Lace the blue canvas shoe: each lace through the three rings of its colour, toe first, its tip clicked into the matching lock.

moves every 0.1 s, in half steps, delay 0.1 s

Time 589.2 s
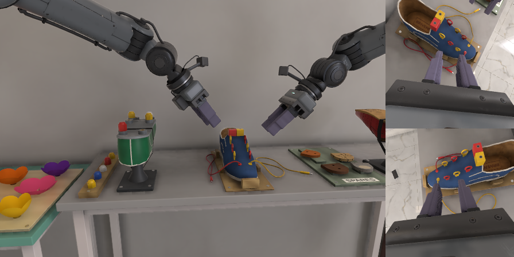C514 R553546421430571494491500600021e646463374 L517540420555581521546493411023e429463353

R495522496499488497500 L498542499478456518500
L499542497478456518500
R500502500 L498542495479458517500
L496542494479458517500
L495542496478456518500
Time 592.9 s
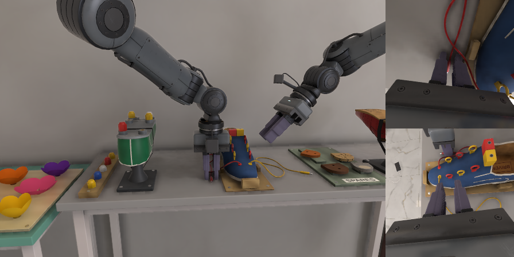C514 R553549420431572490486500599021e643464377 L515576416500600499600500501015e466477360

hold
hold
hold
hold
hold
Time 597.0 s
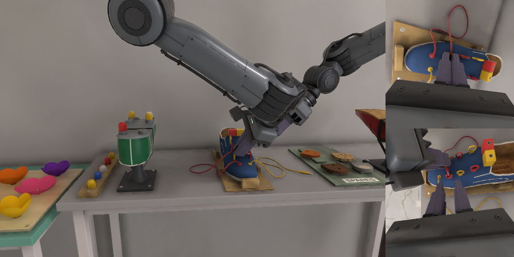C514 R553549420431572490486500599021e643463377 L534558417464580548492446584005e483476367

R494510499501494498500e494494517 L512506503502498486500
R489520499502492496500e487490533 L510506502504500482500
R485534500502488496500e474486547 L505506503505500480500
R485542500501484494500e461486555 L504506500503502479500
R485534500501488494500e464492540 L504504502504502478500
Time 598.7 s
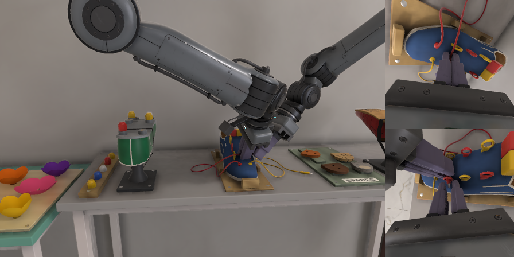C514 R546562419437575482473500596013e631461391 L538560418491584553475447581005e471480354

hold
hold
hold
hold
L500500500500500500510
L500500500500500500507
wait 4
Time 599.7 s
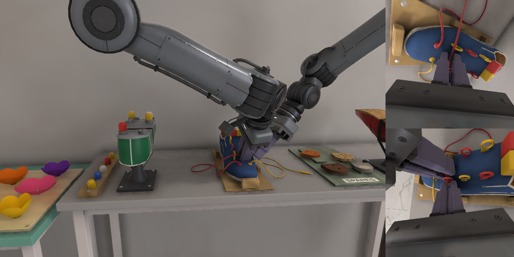C514 R546562419437575482473500596006e631461391 L538560417491584553475447581012e471480354

R504500502 L500500500501502498500
R510500502498500504500 L498502499500504496500
R514502502497500505500e506492505 L496502500501504494500
R518500504499500506500e509488509 L496502500503504493500
R525498507501500498500e515484509 L495504502503504495500
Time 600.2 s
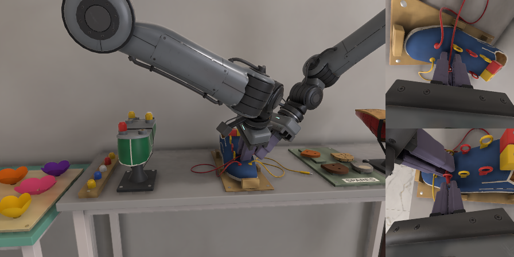C514 R548562420435573482473500596006e632459392 L538560417495584554475447581012e468480352

R533492511504500486500e524476515
R536490508505504480500e533470513
R541492502503514475500e537472506 L497502501
R540500490499526473500e539482492
R536506479496538476500
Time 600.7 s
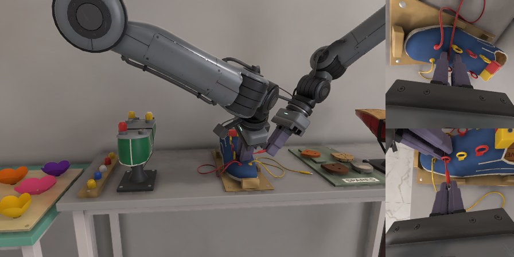C514 R558560421446584488481502598006e641452394 L537560417498584554475447581012e467479352

R534512470495546478500
R534514470497548479500
R534514470497548479500
R534512470495548478500e520514461
R535512468495548478500e513516462
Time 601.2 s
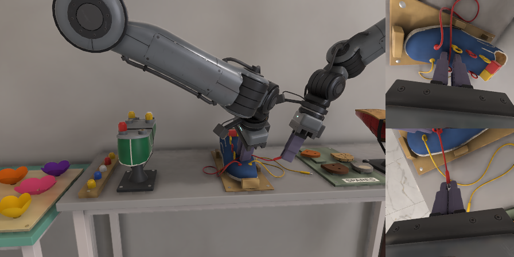C514 R568563413464593504526505596006e650455383 L537560417498584554475447581012e467480352

R538512467495548478500
R534512470496544480500
R527514475497538483500
R519518482497528488500
R509524491497514492500
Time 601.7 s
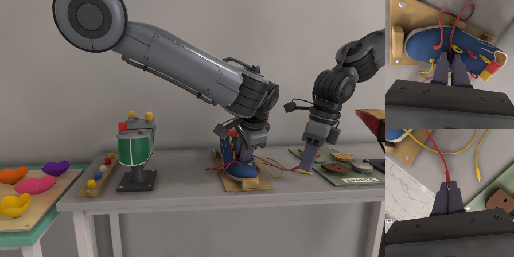C514 R577567405485598511563501578006e651459376 L537560417497584554475447581012e467479352

R501528498499506497500
R497524501
R497516501500500500528
hold
R500502500
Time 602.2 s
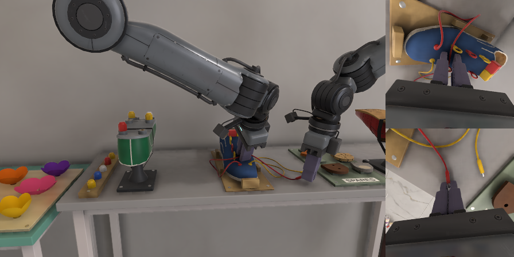C514 R578573404488599510567500575006e648461376 L537560417497584554475447581012e467479352

hold
hold
hold
hold
hold
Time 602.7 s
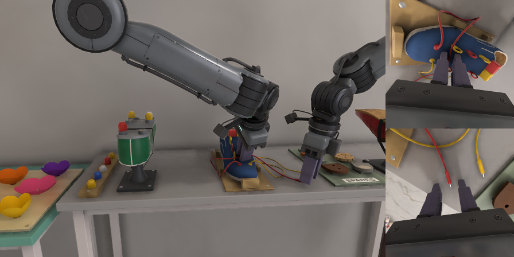C514 R578573404488599510567500575034e648461376 L537560417497584554475447581012e467479352

hold
hold
hold
hold
hold
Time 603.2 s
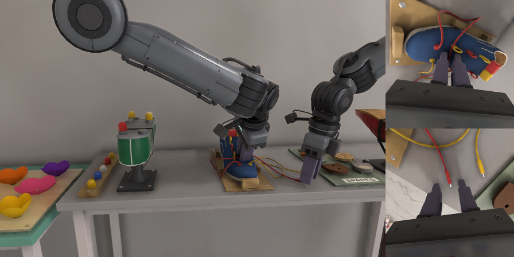C514 R578573404488599510567500575034e648461376 L537560417497584554475447581012e467479352

hold
hold
R493502506497498496482
R487506509494494493500
R480508515492492489500
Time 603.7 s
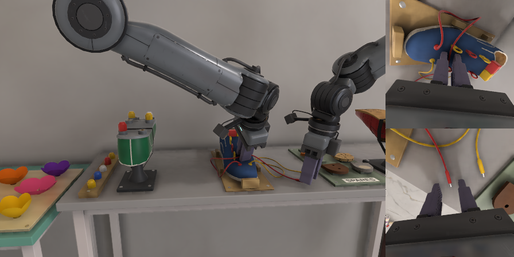C514 R577573405490599509566500575034e645462378 L537560417497584554475447581012e467479352

R481510518489492486500
R481508518491492487500 L499502502
R482506514492492489500
R487506509
R489504508
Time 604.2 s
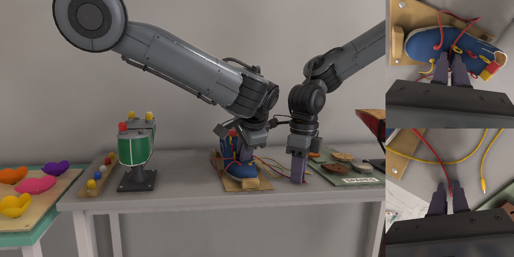C514 R572576409500600500560500580016e632465384 L537561417497584554475447581012e467479352

R496502505
hold
hold
R500500500500500500484
hold
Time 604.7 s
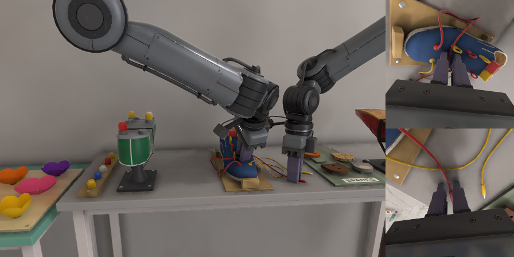C514 R571576410500600500560500580016e631465384 L537561417497584554475447581012e467479352

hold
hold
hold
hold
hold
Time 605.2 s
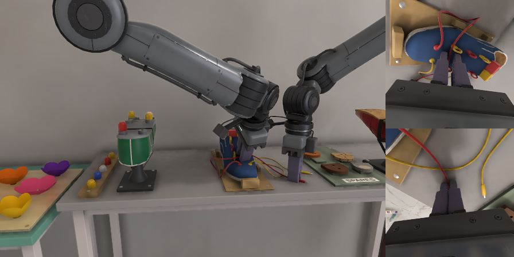C514 R571576410500600500560500580006e631465384 L537561417497584554475447581012e467479352

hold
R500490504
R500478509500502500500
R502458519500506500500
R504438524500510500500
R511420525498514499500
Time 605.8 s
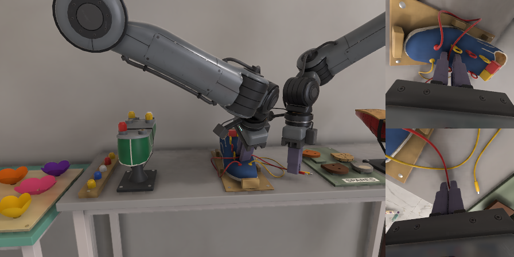C514 R572567413500600500563500577007e634463386 L537561417497584554475447581012e467479352

R518410517498516499500
R527408504499518497500
R533410491498520499500
R535412486500522500500e547462509
R538412485500524500500e549440527
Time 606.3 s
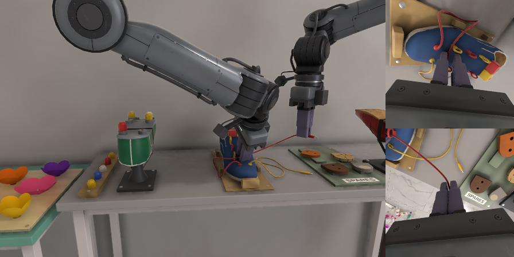C514 R579541414500600501576500565006e646455387 L537561417497584554475447581012e467479352

R539412483498524499500e550426534
R540412481498524499500e547420533
R543414478498528499500e548416525
R548416478498532499500e550412517
R550420479497534501500e548408507
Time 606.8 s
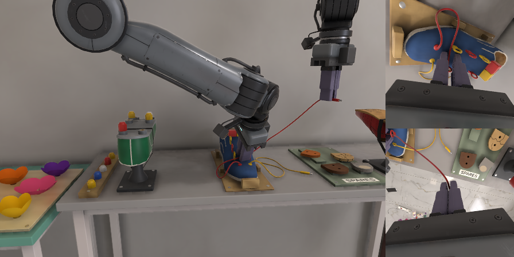C514 R591517409500600501590499543006e660432394 L537561417497584554475447581012e467479352

R550424479497534501500e548408496
R546430482498532499500e543418489
R539440483498528499500e534432485
R527458489498520499500e524452487
R517474492498512499500e516472490
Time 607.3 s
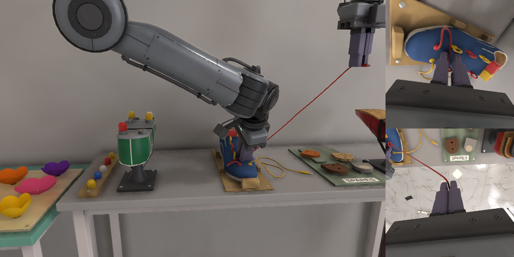C514 R602499404500600500599500517006e671412391 L537561417497584554475447581012e467480352

R508488497e506486496
hold
hold
hold
hold
L500492496
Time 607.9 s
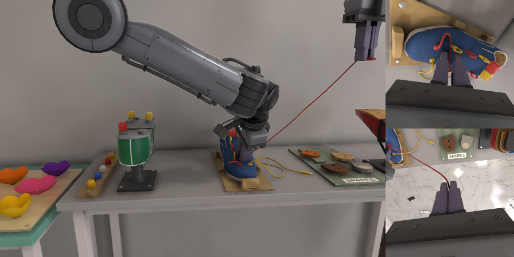C514 R603498404500600500599500515006e672410390 L537561417497584554475447581012e467480352

L500480487
L502464477
L500454471499504502508
L493456481499518506500
L483466499499534513500
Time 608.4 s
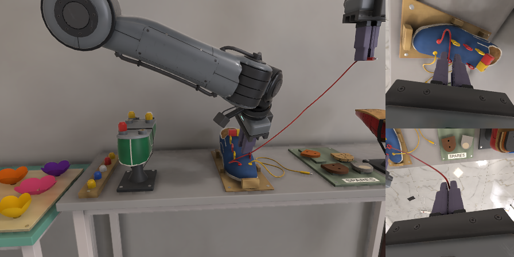C514 R603498404500600500599500515006e672410390 L537551412499584554481447582012e461478354

L478476510497546516500
L477484516499550517500
L475486515499550517500
L475486515497550516500
L475486515497550516500
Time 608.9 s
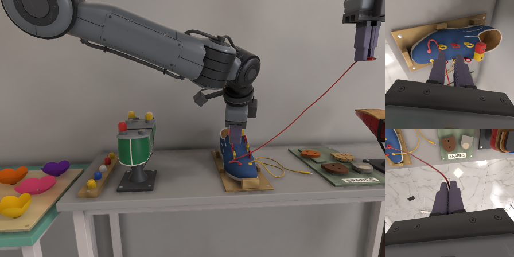C514 R603498404500600500599500515006e672410390 L530546416510586550529449581020e446472355

L476486513497550516500
L476486513497550516500
R498502499500502500500 L476486513497550516500
R490508502504508502500 L476486513497552516500
R479516503505514504500e490504511 L476488513499552517500
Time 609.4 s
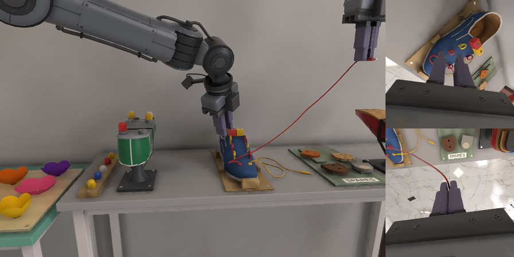C514 R602498404500600501599500512006e671411391 L523542419518589541571459557020e437468356

R462532506508526506500e479508526 L479492512502550514500
R445548510514538509500e468528531 L486494511507550510500
R433556511517544510500e461546532 L491498509512550508500
R429560511518548513500 L497502507516550503500
R428562513518550513500 L501504507518550500500
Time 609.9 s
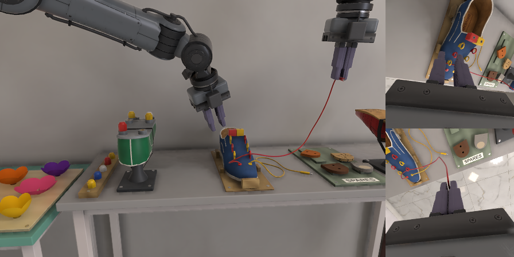C514 R587512407494599514597509477006e662420399 L520540423529588538593464513020e430461362

R428562513519550511500e440576520 L501504507518550500500
R431560512519550511500e437578512 L504504506520550500500
R431560512518550513500 L502506505520550500500
R432560513519550511500 L503506504519550498500
R432556514518550508500 L502504505519550498500
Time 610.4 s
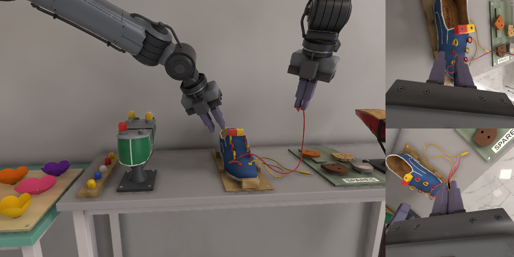C514 R568529410496594534573526437006e643441402 L521542424547581535586466461020e426455365

R433552515518550508500 L500504504518550500500
R440546516520550505500 L501506503518548500500
R443540518522550501500 L503504504520548500500
R444536516521550499500 L502504501520550500500
R450532518521552497500 L501506503518550500500
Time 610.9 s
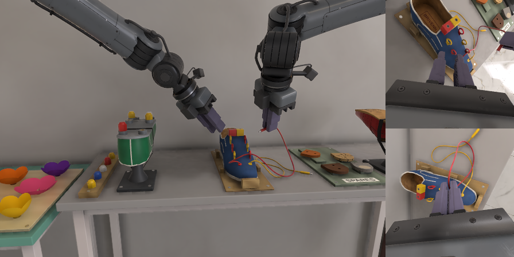C514 R551542415514586549535542417006e618464392 L521543425562575523557478421020e425451371

R454528518520550496500 L501506503518550500500
R461524517517542497500 L499506502518550500500
R468522516515534496500 L498504504518548500500
R484522519508522497500 L501504503518546500500
R497520521503510499500 L500506500516542499500
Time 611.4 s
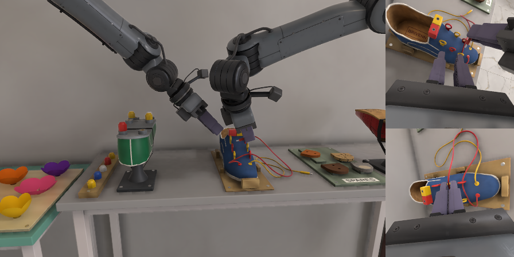C514 R541549419536577552506554416006e597470386 L521545426569572505514494401020e430448381

R506518520 L500504500512532499500
R506514516 L499502502506520501500
R503508508 L500502500
L500502500502502501500
hold
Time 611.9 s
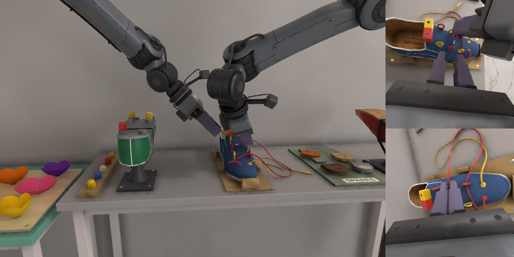C514 R542552423536577552505554416006e595468389 L521545426569572498497500400020e432447385

R500500500
hold
R498504504501498503500
R493508506499496506500
R489508506498498508500
R487508505500500509500
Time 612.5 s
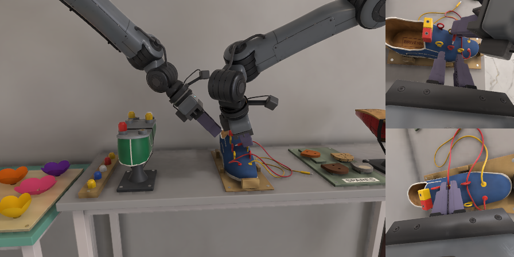C514 R541553424533578552504554416006e595466391 L521545426569572498497500400020e432447385

R486508502500502509500
R485508500499504511500 L500500500500500500492
R487508500500504515500 L504510500499504502500
R490506502500500518500 L509522500499508502500
R496504503500498520500 L517534501500512504500
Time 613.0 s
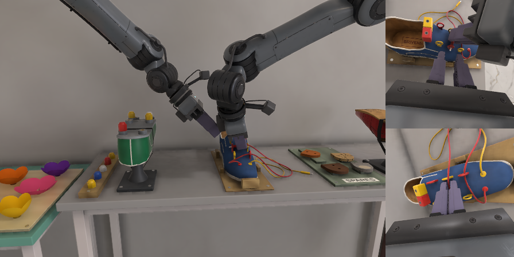C514 R537555424525582552496554416006e597464394 L521547426569573496495500400012e435448386

R497504501501500521500 L518542500501516507500
R496504500501498521500 L518534500500512504500
R496506500501498522500 L512522499500506504500
R495504502500498520500 L509518500
R496502503500500513500 L511514501
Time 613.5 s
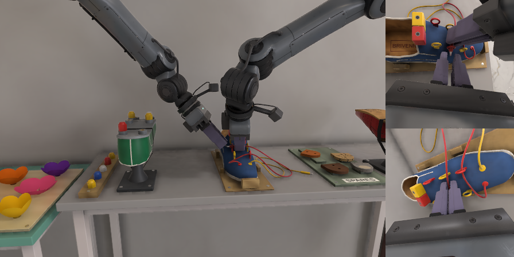C514 R536557424508584553486554417006e604459400 L525556425565575490485500401012e445451391

R497500501501500507500 L510512498
L506510496
hold
hold
L502500501
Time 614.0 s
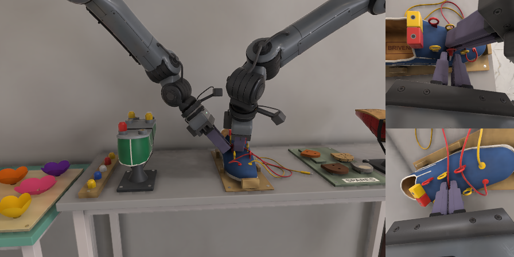C514 R535557425504584553484553417006e605458401 L527558425565576490485500401012e447452391

L502500501500500500487
hold
hold
hold
hold
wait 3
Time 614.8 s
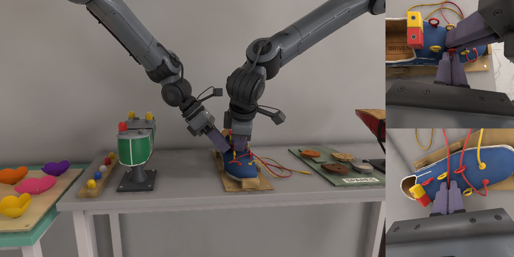C514 R536557425504585553484553417006e605458401 L527558425565576490485500401006e447452391

hold
hold
R500500500500500500510
R500500500500500500507
hold
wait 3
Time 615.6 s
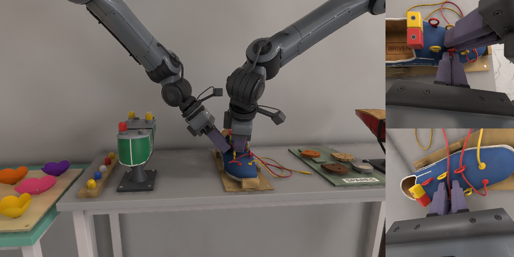C514 R536557425504585553484553417013e605458401 L527558425565576490485500401006e447452391

R500502500501498503500 L496500500
R502502501502496505500 L488500501
R504502502501496507500 L481498502501500503500
R504502500501496507500 L478496505501500507500
L473492505502502514500
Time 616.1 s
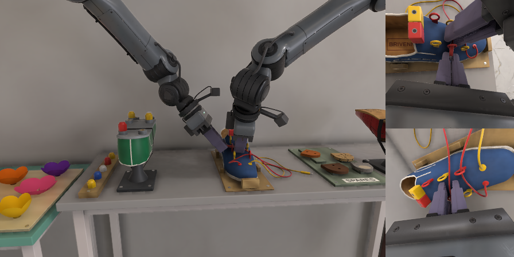C514 R536557425498584554484553417013e606456403 L524558426563577490485500401006e445451391

R500500500501498503500 L471484504503502526500
L465484504504494533500
L463490498502482534500
L467500487497468530500
L473512483496456522500
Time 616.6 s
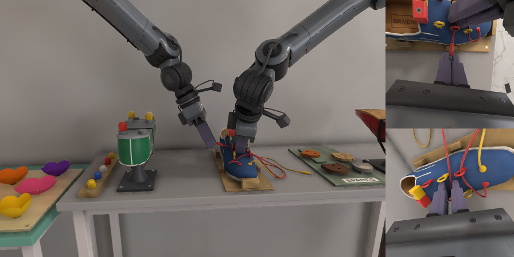C514 R536557425497584555484554417013e607455404 L515555425540592497498498400006e439446392

L479520479495450515500
L479524475494448513500
L478522476494448513500
L478522476496448514500
L478522476496448514500
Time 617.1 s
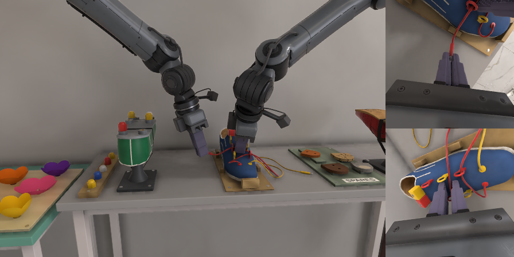C514 R536557425497584555484553417013e607455404 L508561419525597509547496412006e436451384

L479522475494450513500
L480522477495452511500
L482522481497458512500
L487524485496470509500
R502500501 L494526493498484504500
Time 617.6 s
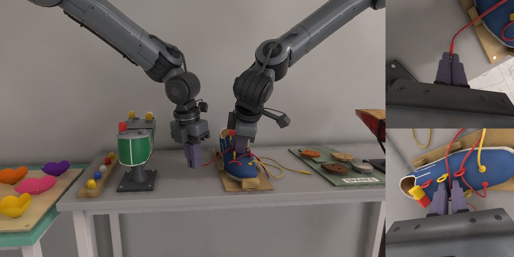C514 R536557425497584555484553417013e607455404 L503567413510599512579499438006e437457378

L498528499
L499524502
L502516501500500500528
hold
L500502500
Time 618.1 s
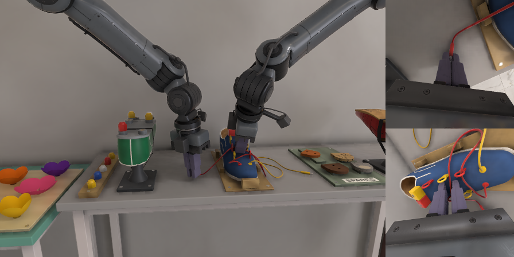C514 R536557425497584555484554417013e607455404 L503573413509599512580500440006e440459378

hold
hold
hold
hold
hold
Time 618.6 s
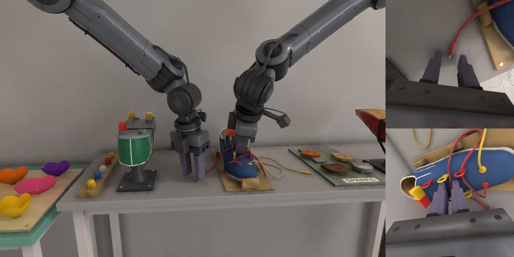C514 R536557425497584555484554417013e607455404 L503573413509599512580500440034e440459378

L505502504496504503482
L510506511493508506500
L518508519489510508500
L519510520489512510500
L519508520489512510500
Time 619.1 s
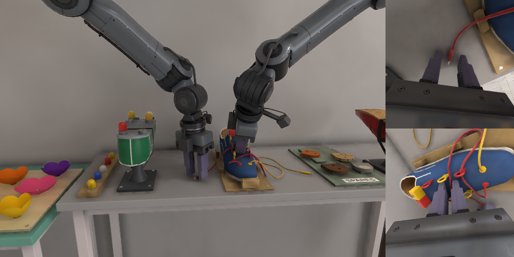C514 R536557425497584555484554417013e607455404 L506574417504600505575500434019e450460384

L515508516491510509500
L512506512496506505500
L507504508
L503502504
hold
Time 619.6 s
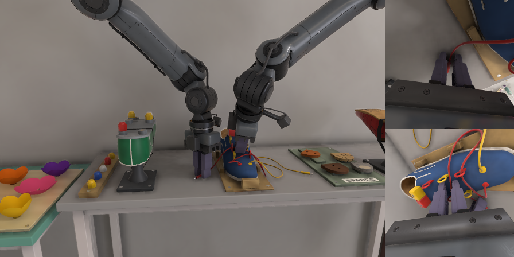C514 R536557425497584555484554417013e607455404 L509576420500600500572500431016e458461387

hold
L500500500499500502484
hold
hold
hold
hold
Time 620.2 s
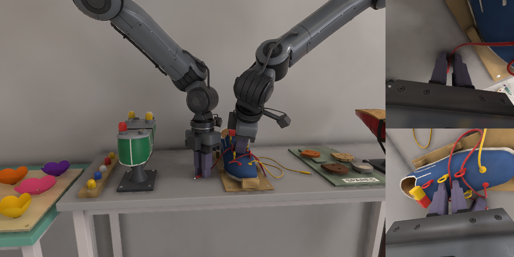C514 R536557425497584555484554417013e607455404 L509576420499600500572500431006e459461388

hold
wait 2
L496490500
L491476500500498500500
L484458501500494500500e461490493
L477440502500492500500
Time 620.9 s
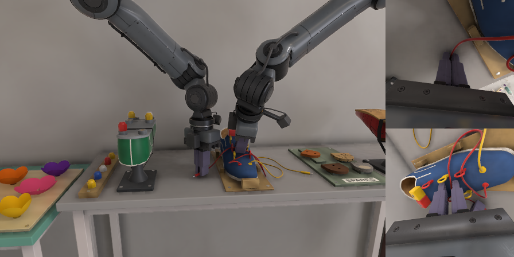C514 R536557425497584555484554417013e607455404 L508572420500600500573500432005e454459387

L471422500500490500500
L470412497500486500500
L473408492498482499500
L477408487498478499500
L481408484497476501500e460464506
